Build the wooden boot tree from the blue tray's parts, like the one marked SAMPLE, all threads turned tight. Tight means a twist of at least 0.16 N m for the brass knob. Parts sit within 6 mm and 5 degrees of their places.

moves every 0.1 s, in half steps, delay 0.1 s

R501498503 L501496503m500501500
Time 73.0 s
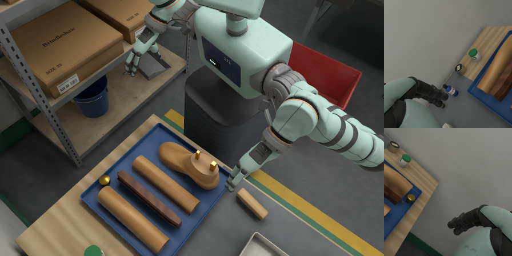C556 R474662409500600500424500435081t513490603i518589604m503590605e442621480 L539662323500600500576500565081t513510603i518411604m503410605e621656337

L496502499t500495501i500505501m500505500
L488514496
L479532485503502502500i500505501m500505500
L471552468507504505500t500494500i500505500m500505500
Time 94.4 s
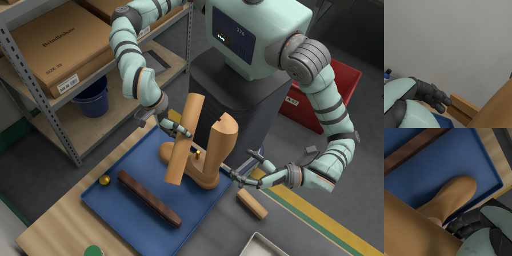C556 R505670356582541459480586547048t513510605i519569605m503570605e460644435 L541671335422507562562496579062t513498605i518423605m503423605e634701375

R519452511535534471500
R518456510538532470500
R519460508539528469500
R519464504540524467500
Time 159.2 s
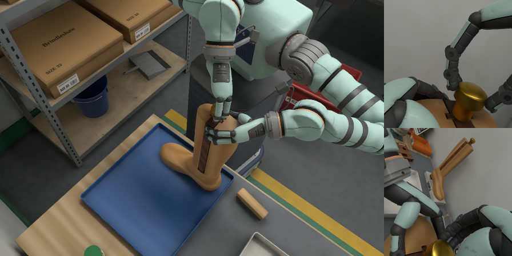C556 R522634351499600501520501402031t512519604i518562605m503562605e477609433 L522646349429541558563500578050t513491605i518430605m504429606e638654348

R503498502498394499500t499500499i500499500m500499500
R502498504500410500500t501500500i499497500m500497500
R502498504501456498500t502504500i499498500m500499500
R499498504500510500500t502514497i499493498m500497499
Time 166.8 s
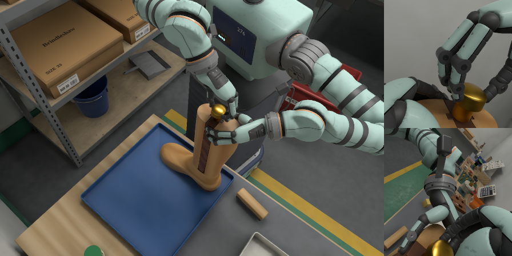C556 R522634350500600500560500420026t512521604i518559605m504559604e476613431 L522646349429540558563500578050t513491605i518430605m503429605e638654348

R502496504500604500500t503520494i498487496
R503496502500604500500t504518495i498488497m500495499
R502496501498596499500t503513497i499492498m500497499
R499496502497554501500t501504499i500497499m500499499
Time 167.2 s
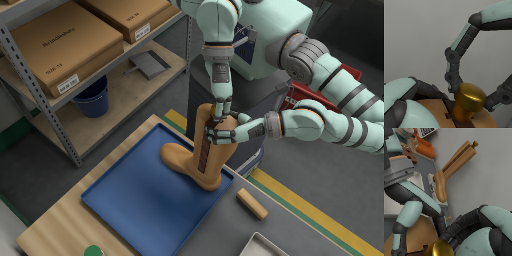C556 R522634351500600501486501401026t512521604i518559605m503559605e486597436 L523646349429540558563500577050t513492605i518430605m503429605e638654348

R498496503500502500500t499500500i501500500m500501500
R497496505501450498500t499499500i501501500m500502500
R497496505500414500500t499499500i500501500m500502500e441554491
R498498503500398500500t499498500i500502500m500503500
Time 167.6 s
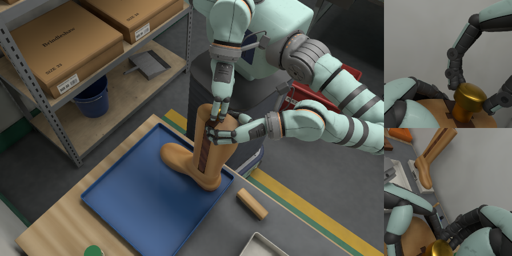C556 R522634351500600500497501400030t512519604i519561605m503561605e479602435 L523646349429540558563500578050t513492605i518430605m503429605e638653348

R501498503500394500500m500501500
R502498504498394499500
R502498504499404497500t501502500i499497500m501498501
R501498503499446497500t501503500i499496500m501496501
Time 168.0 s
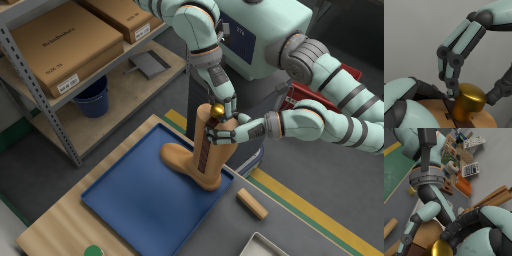C556 R522634351500600500569500428033t511517604i519562605m503563605e479617428 L522646349429541558563500578050t513492605i518430605m503429605e638654348

R501498503500498500500i499499500m501500500
R499498504501550503500t502512498i499494499m500498499
R501496506499588502500t502521494i499488497m500495498
R501496506498602499500t503524493i499485496m500494498
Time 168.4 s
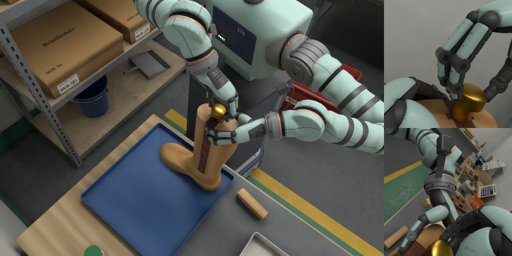C556 R522634350499600501560501420028t512520604i518560605m504561605e476613431 L523646349429540558563500578050t513492605i518430605m503429605e638654348

R502496504498604499500i499485496m500493498e526422530
R502496501500604500500t504519494i499486496
R502496501498596499500t503513497i500491498m500496499
R501496503498554499500t501505499i500497500m500499500
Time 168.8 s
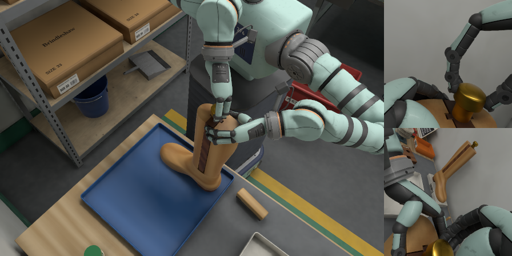C556 R522634351500600501486500401026t512521604i518559605m504560605e486597436 L523646349429540558563500577050t513491605i518430605m503429605e638654348

R498496503500502500500t499500500i500501500m500501500
R495496504500450500500t499499500i500501500m500502500
R497498505500412500500t499499500i500502500m500502500
R499498504500398500500t499499500i500502500m500503500
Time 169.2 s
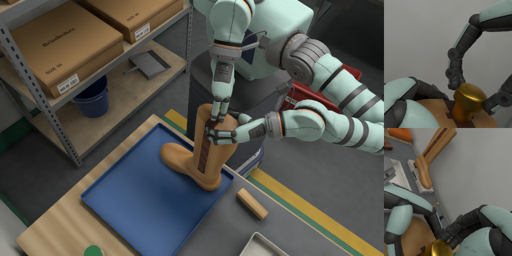C556 R522634351500600500497500400030t511519605i518562606m504561605e479603435 L523646349429540558563500578050t513492605i518430605m503429605e638653348

R501498503500396500500m500502500
R502498501498396499500t500499500i499500500m500499500
R502498504499402497500t502502500i500496500
R499498504499446497500t502501500i500495500m500496501
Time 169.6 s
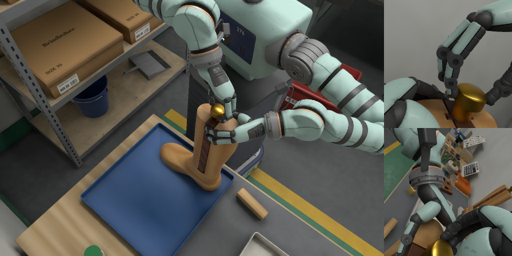C556 R522634351500600500569500427032t511518605i518563606m504563605e479617427 L522646349429541558563500578050t513492605i518430605m503429605e638654348

R499498504500498500500t502504499i500498499m500501500 Lt501462489i500525495m500515497
R499496504501550503500t501512497i499495498m500498499e480472522
R499496504499588502500t501518495i499490497m500496498
R501496506498602499500t502521494i499487497m500495498
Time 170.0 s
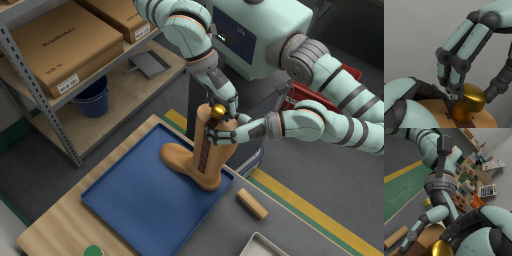C556 R522634351499600501560501420028t512521604i518560605m504561605e476612431 L523646349429541558563500578050t513492605i519430606m503429605e638654348

R502496504498604499500t503522493i499486496m500495498
R502496501500604500500i499485496m500494498
R502496501500596500500t503516495i500489497m500495499
R499496502498554499500t501505499i500496500m500499500
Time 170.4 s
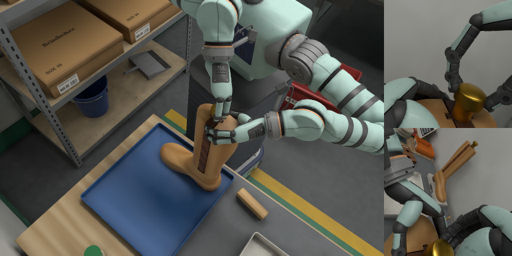C556 R522634351500600501495501400026t512522604i518560605m503560604e482600436 L522646349429541558563500577050t513491605i519429606m503429606e638654348

R498496503498502499500t500499500i500501500m500501500
R497496505500450500500t499499500m500502500
R497498505500412500500t499499500i500502500m500502500
R498498503500396500500i500501500
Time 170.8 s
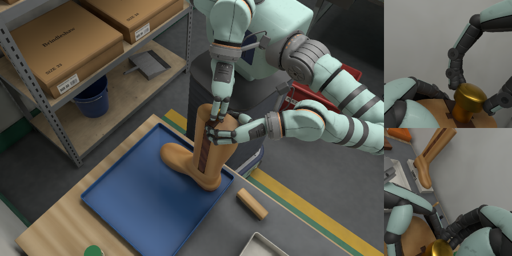C556 R522634351500600501497500400030t512519604i518562605m503562604e479602435 L523646349429541558563500578050t513492605i519430606m503429606e638653348

R501496503498394499500
R502496501499394497500m500499500
R501498503501404498500t501500500i500498500m500498501
R502500504498446499500t501503500i500499500m500500501
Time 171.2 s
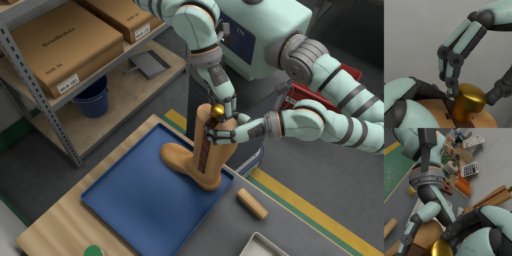C556 R522634351500600500569501427031t512519604i518562605m503562604e479617427 L522646349429541558563500578050t512491605i519430606m503429606e638654348

R502500504498498499500t502512498i500493499m500498500
R498496506500550500500t503522494i499487497m500494498e477474518
R499496504500586500500t503527490i499484495m500492497
R499496504498600499500t503523492i499486496m501494498
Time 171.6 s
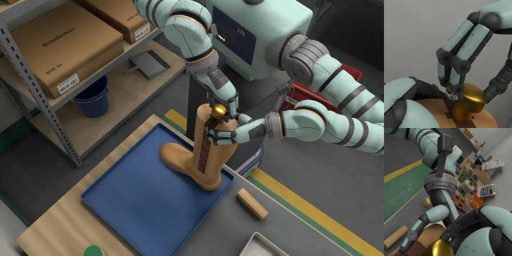C556 R522634351499600500560501420026t512521604i518560605m503560605e476612431 L523646349429540558563500578050t512491605i519430606m503429606e638653348

R502496504498604499500t503522493 Lt503462489
R503496502500604500500t502519494i499488497
R502496501500596500500t502514496i499491498m500496499e578434510
R499496502498554499500t501505499i500497500m500499500
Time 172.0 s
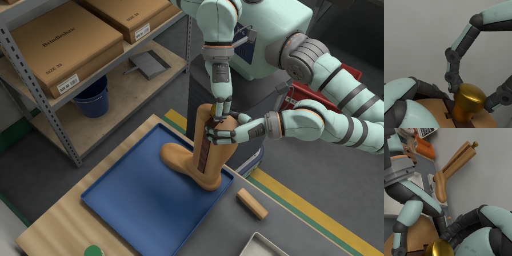C556 R522634351500600501486500401026t512522604i518560605m504560605e486596436 L523646349429540558563500577050t512491605i519430606m504429606e638653348

R498496503498502499500t501500500i500501500m500501500
R497496505500450500500t500499500i500501500m500501500
R498498503500414500500t499499500i500502500m500502500
R498498503500398500500t499499500i500502500m500502500
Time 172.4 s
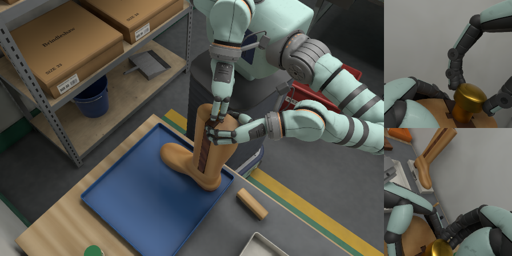C556 R522634351499600500497500400030t513519604i518562605m503561605e480602435 L523646349429540558563500577050t513491605i519430606m504429606e638653348

R501496503500394500500i500501500
R501496503501394498500i500499500m500499500
R501498503499402497500
R501500503499440497500t499500499
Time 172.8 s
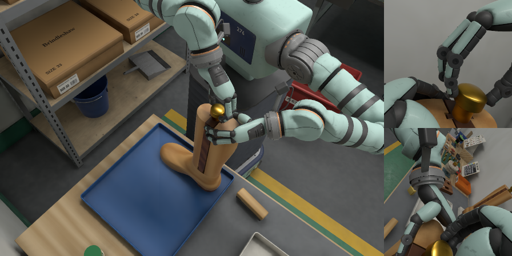C556 R522634351499600501569501427031t512518605i518562605m503562605e479617428 L522646349429541558563500578050t513491605i519430606m504429606e638653348

R501500506498478499500
hold
R499496504
hold
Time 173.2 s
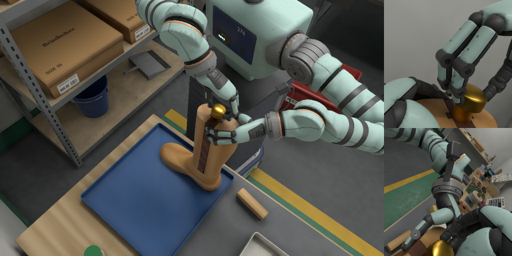C556 R522634351500600500581500441031t512518604i518562605m503561605e480618427 L523646349429541558563500578050t513491605i519430606m504429606e638653348

Rt500501500
hold
Lt504462489i498525495
R499496504500504500500t501500500
